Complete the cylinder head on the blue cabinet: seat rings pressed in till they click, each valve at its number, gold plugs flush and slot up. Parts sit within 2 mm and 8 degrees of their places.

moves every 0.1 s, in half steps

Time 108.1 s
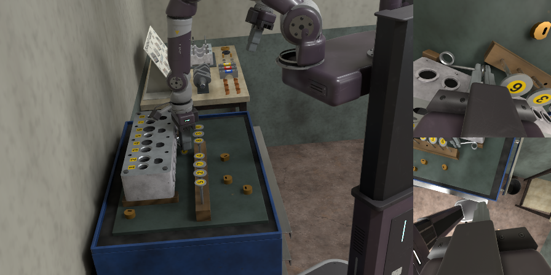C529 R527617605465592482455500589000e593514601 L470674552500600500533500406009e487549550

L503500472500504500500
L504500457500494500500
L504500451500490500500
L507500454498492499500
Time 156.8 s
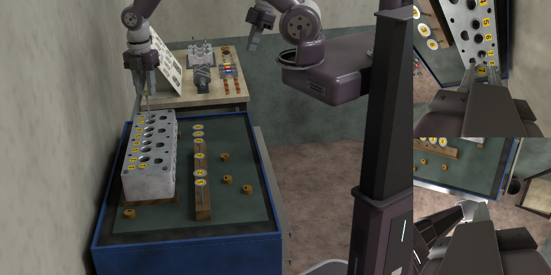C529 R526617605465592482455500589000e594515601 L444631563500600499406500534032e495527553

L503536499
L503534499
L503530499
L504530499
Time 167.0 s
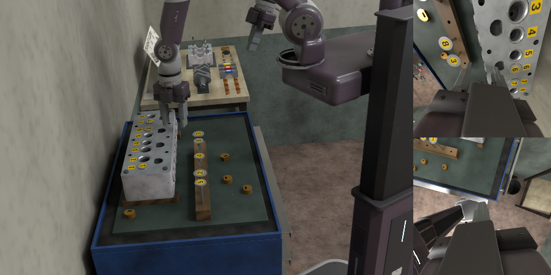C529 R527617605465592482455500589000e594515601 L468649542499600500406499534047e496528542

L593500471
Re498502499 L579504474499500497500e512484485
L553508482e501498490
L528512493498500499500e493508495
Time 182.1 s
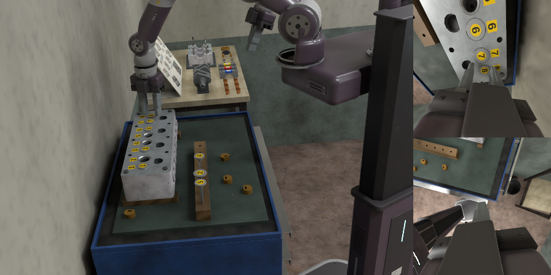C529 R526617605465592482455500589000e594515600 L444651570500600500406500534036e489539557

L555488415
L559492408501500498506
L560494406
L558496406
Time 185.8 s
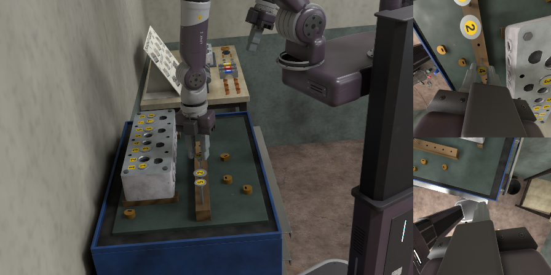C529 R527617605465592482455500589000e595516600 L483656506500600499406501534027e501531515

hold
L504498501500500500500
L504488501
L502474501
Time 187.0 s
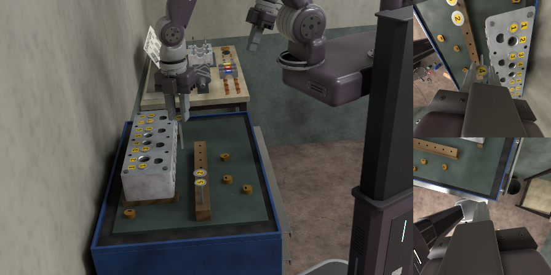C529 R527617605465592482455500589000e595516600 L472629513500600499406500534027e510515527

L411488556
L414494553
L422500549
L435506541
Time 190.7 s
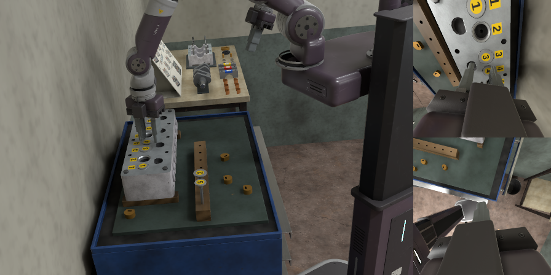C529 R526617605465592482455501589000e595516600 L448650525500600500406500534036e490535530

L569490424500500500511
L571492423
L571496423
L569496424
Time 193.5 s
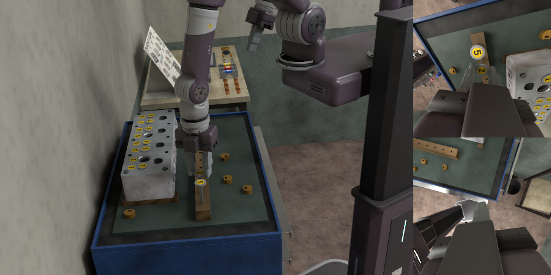C529 R527617605465592482455500589000e595516600 L484656486500600500406500534032e506534502

hold
L502496501
L502488501
L502474501
L502452501
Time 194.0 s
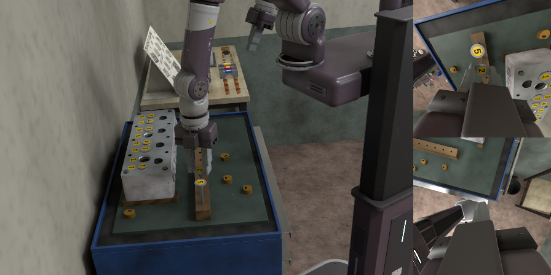C529 R526617605465592482455500589000e595516600 L484652485500600500406500534032e507532503

L501430503
L493414508
L478410516
L454422529
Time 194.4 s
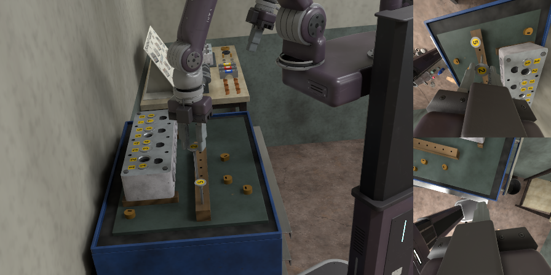C529 R527617605465592482455500589000e595516600 L480635488500600500406500534032e513521510

L432440538
L419462546
L413478550
L411488554
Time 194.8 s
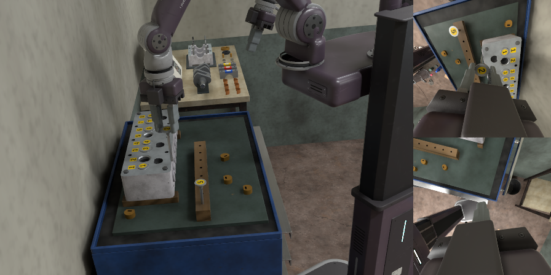C529 R526617605465592482455500589000e595516600 L463628497501600500406501534032e508520517

L415494551
L423500545
L434504538
L457510525
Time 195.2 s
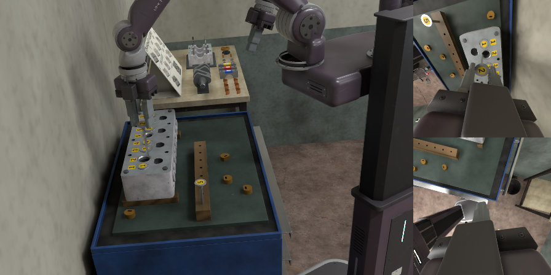C529 R526617605465592482455500589000e595516600 L449628505501600500406501534032e499526522

L478512514
L494508504
hold
hold
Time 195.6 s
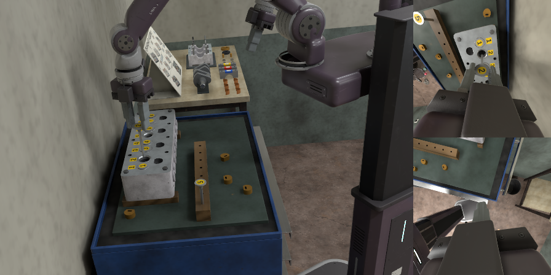C529 R527617605465592482455500589000e595516600 L445630507500600500406500534032e497528523

hold
hold
L502514501
L502530501
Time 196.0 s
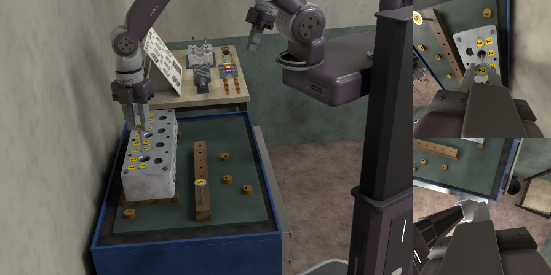C529 R527617605465592482455500589000e595516600 L445631507500600500406500534032e496529522

L502536501
L502534501
L502530501
L504530501
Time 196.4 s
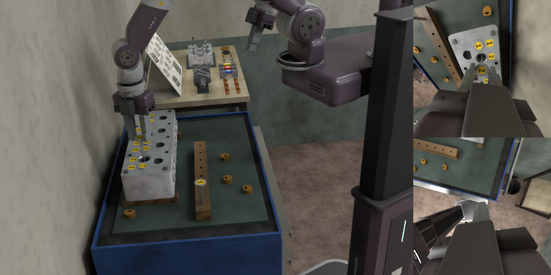C529 R526617605465592482455500589000e595516600 L445640507501600500406501534032e493533522

L504536499
L504544499
L502550501
L502548501
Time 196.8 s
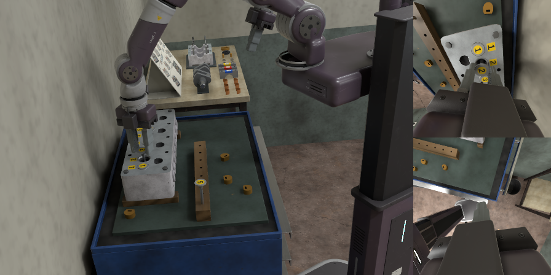C529 R527617605465592482455500589000e595516600 L445649507501600500406501534032e490539521

L504536501
L503520499
hold
L502500501
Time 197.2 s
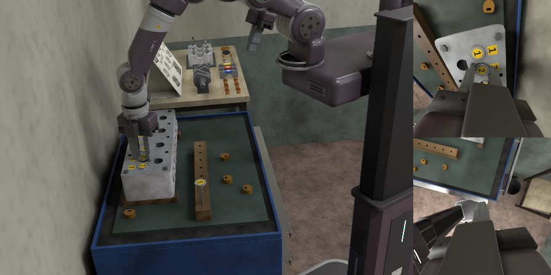C529 R527617605465592482455500589000e595516600 L445655507501600500406501534032e488543520

hold
hold
L502498501501500503510
L502498501501500503509
L504496501500500500500
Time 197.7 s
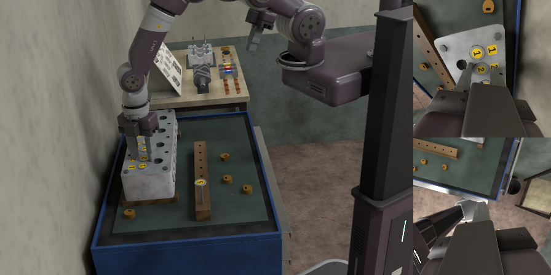C529 R526617605465592482455500589000e595516600 L445655507500600500406500534042e488543520

L504488499
L508480496
L526476479
L549476462
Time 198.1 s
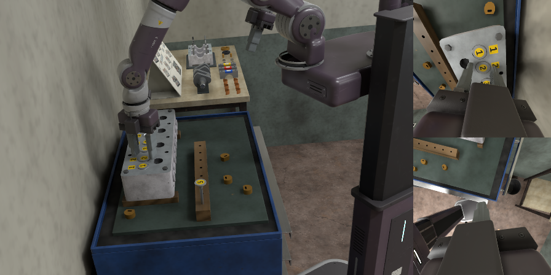C529 R526617605465592482455500589000e595516600 L447651506500600500406500534041e490540519

L570482446
L579488436
L582492433
L583494431
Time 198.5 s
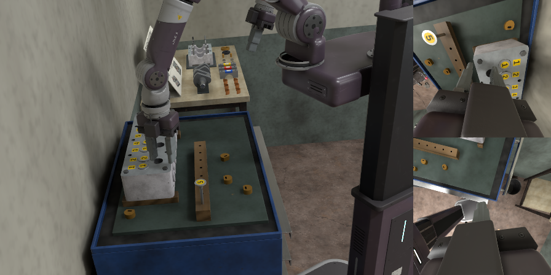C529 R527617605465592482455500589000e595516600 L462649493499600501406499534041e499534511

L582496433
L582498435
L575500441
L564504450
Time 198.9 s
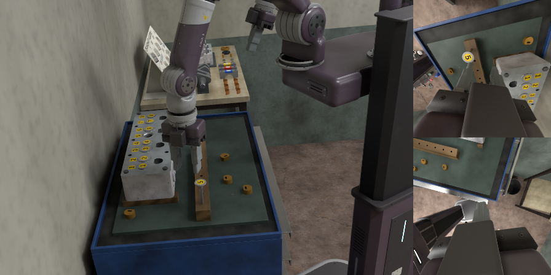C529 R527617605465592482455500589000e595516600 L479649480499600501406499534041e507531502

L543510466
L522512484
L508508494
L503502499
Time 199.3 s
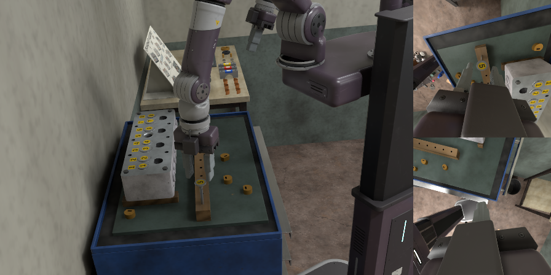C529 R527617605465592482455500589000e595516600 L484651475500600501406499534041e510532498

hold
hold
hold
L502508501498498499500
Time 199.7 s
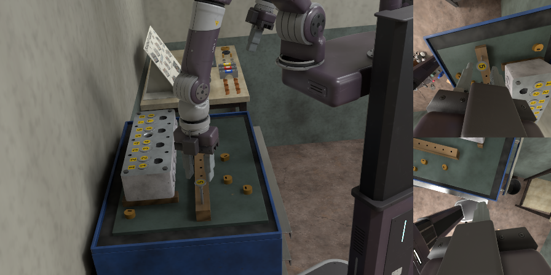C529 R527617605465592482455500589000e595516600 L484651475500600501406500534041e510532498

L501518503
Re498502499 L501520503e485514488
L502516501
L502510501
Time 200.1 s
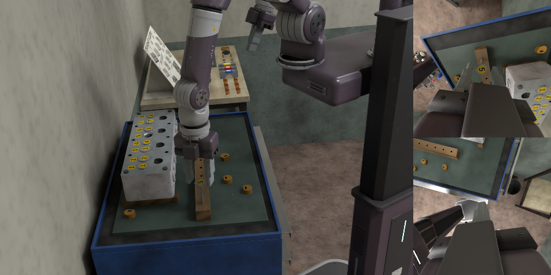C529 R526617605465592482455500589000e595516600 L484655475500600500406500533041e508535497

L502506501
hold
hold
L502496501500500500460
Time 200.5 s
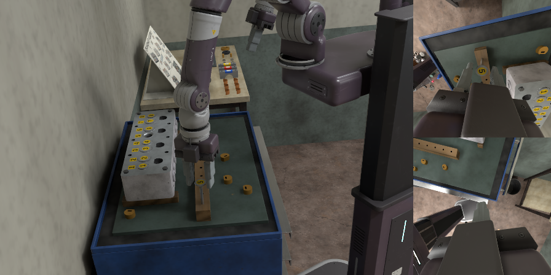C529 R527617605465592482455500589000e595516600 L484656475500600500406500533041e507536496

hold
hold
hold
L501496503
L503486503
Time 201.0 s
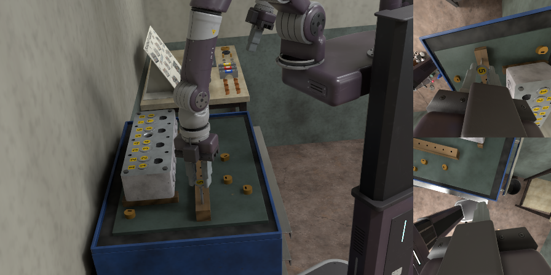C529 R527617605465592482455500589000e595516600 L484656475500600500406500533027e507535496

L504470501
L504446501
L498424506
L485416531500500500500
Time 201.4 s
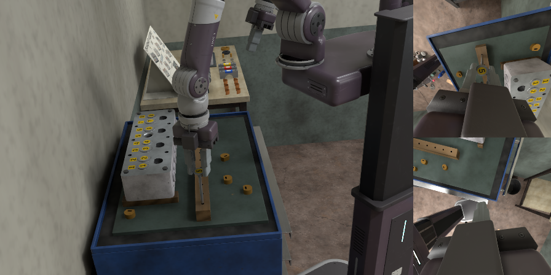C529 R527617605465592482455500589000e595516600 L484645475500600500406500533027e511528500

L470424557
L456440578
L448456590
L444466595
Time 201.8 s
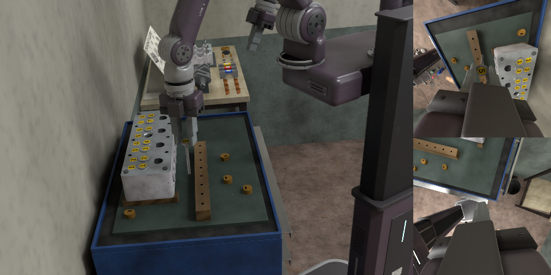C529 R527617605465592482455500589000e595516600 L475632490500600499406501533027e511519513

L444472595
L444474595
L443478597
L443482597
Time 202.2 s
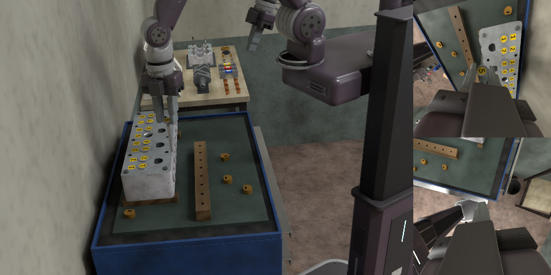C529 R527617605465592482455500589000e595516600 L463627509501600499406501533027e507517525

L443486597
L443490599
L445498597
L450506589
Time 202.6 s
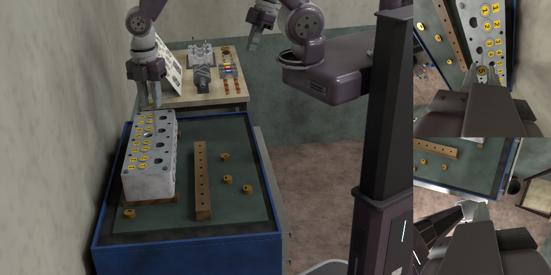C529 R526617605465592482455500589000e595516600 L451626529501600499406502533027e501520535

L457514574
L473522548
L488522521
L500514506
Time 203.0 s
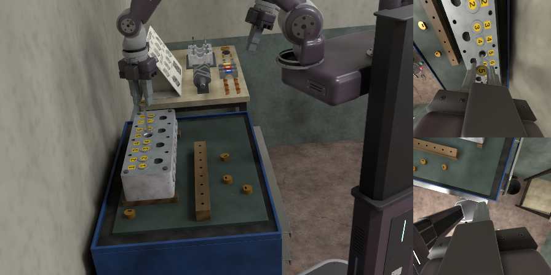C529 R526617605465592482455500589000e595516600 L444630540501600499406501533027e496525541

hold
hold
hold
L502498501
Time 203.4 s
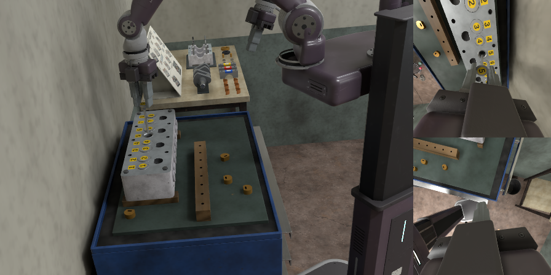C529 R527617605465592482455500589000e595516600 L444630541500600499406501533027e496525541

hold
L503498499
hold
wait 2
L504496499
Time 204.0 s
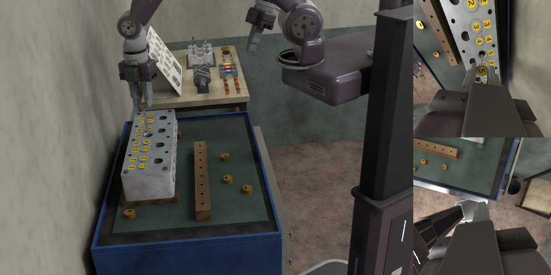C529 R526617605465592482455500589000e595516600 L444630541501600499406501533027e496526541

L505496498
hold
hold
hold
L503512499501500503500
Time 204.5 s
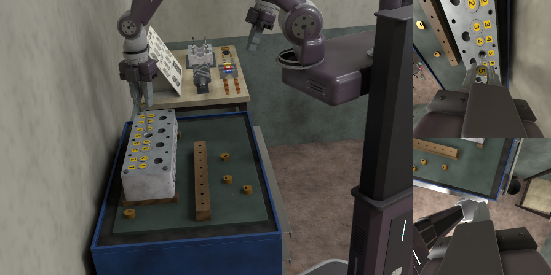C529 R526617605465592482455500589000e595516600 L444631540500600499406500533027e496525541

L502528501
L502536501
L502534501
L503530499
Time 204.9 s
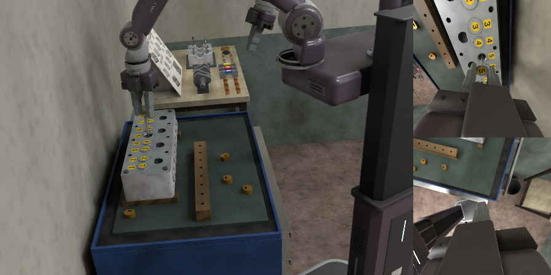C529 R526617605465592482455500589000e595516600 L444639541500600500406500533027e493529541

L504528499
L504536499
L503546499
L503550499
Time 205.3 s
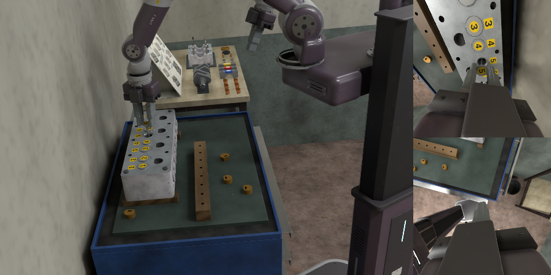C529 R527617605465592482455500589000e595516600 L444647541500600500406500533027e490535541

L501546498
L503534499
L503520499
hold
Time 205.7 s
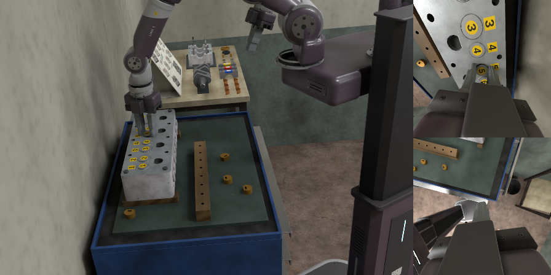C529 R526617605465592482455500589000e595516600 L444655540500600500406500533027e487540541

hold
hold
hold
L503498499500500500510
L503498499500500500509
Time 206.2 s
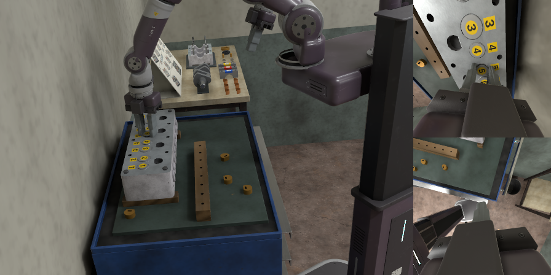C529 R526617605465592482455500589000e595516600 L444655540500600500406500533027e486541541

hold
hold
hold
hold
L504496499
